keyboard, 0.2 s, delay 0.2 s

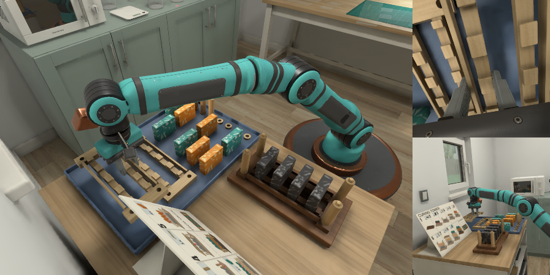R -225 548 445, 0 100 1, -68 0 -73, 32. Camera 1436, -1 70 71, 100 1 0

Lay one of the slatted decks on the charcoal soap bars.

> d36 r17 w22 x32
